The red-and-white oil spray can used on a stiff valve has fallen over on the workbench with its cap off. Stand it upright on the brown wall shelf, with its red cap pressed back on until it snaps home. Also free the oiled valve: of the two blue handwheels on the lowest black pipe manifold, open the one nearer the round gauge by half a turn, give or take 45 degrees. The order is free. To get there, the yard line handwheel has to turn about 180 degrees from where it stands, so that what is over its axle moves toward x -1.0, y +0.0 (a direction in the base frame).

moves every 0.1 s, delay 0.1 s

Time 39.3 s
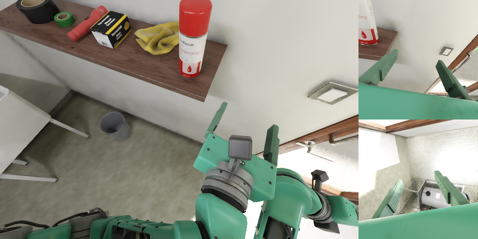C565 R616615225586538466541409503077e528609160 L535566283548523585587500451096e438617219

B526455448
B528453445
B529450442
B530448440
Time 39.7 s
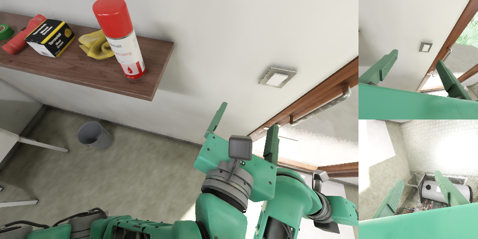C565 R616615225586538466541409503077e528609160 L535566283548523585587500451096e438617219

L500500499 B531445437
B533442434
B534440432
B534439431
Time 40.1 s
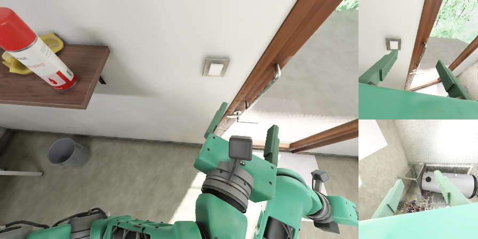C565 R616615226586538467541409503077e531609159 L535565283548523585587500451096e442617220

B534439429
B535437427
B536436426
B537433425
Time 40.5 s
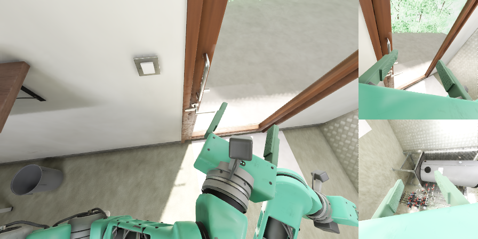C565 R616615226586538467541409503077e528609160 L535565283548523585587500451096e438617219

B538433424
B538433423
B537433423
B537432422
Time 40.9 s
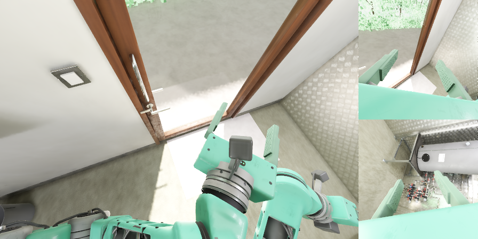C565 R616615226586538467541409503077e528609160 L535565283548523585587500451096e438617219

B538430421
B538431422
B538432423
B538433423
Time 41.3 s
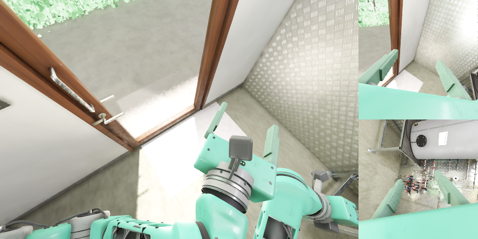C565 R616615226586538467541409503077e531609159 L535565283548523585587500451096e443617220

B537433423
B536433424
B536434425
B536436427
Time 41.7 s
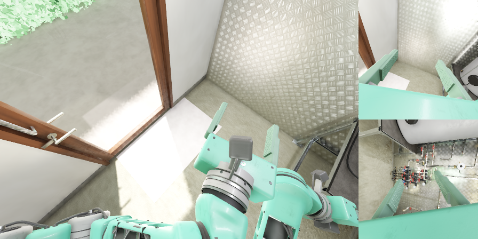C565 R616615226586538467541409503077e531609159 L535565283548523585587500451096e442617220

B535438429
B534440430
B534441432
R500500500 B533443434
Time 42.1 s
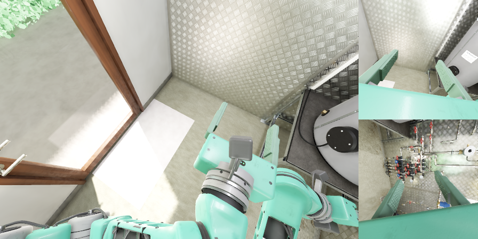C565 R616615226586538467541409503077e528609160 L535565283548523585587500451096e438617219

B532444436
B530447440
B529449442
B528452444
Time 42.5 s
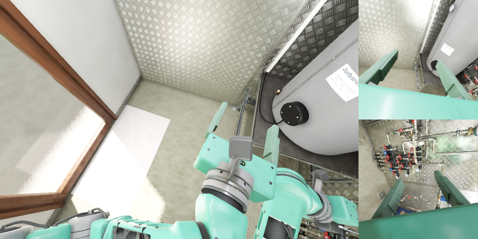C565 R616615226586538466541409503077e528609160 L535565283548523585587500451096e438617219

B527455447
B525457451
B523460454
B522463457
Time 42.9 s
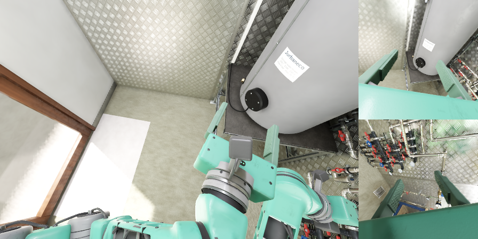C565 R616615226586538467541409503077e528609160 L535565283548523585587500451096e438617219

B521466460
B519469464
B516472468
B515476472
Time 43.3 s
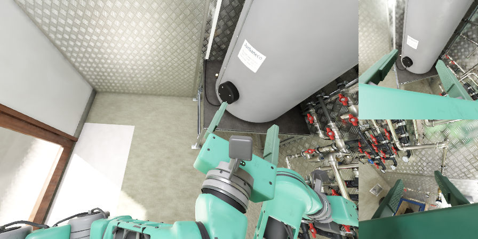C565 R616615226586538466541409503077e529609160 L535565283548523585587500451096e439617219

B513479475
B511483479
B509486484
B507490488
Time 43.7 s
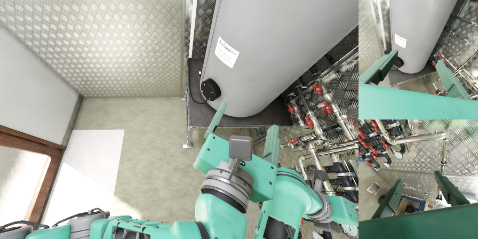C565 R616614226586538466541409503077e528609160 L535565283548523585587500451096e438617219

B504493492
B502496496
hold
hold
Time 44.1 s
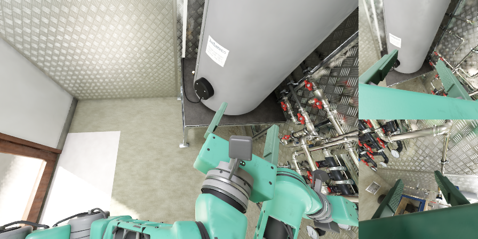C565 R616615226586538466541409503077e528609160 L535565283548523585587500451096e438617219

hold
hold
hold
R500501500 L500501500
R500504500e500504500 L500504500e500504500
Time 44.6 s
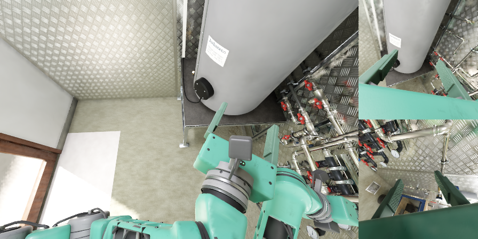C565 R616615226586538466541409503077e528609160 L535565283548523585587500451096e438617219

R500509500e500509500 L500509500e500509500
R500513500e500514500 L500513500e501514500
R500517500e500518500 L500517500e501518500
R500521500e500521500 L500521500e500521500
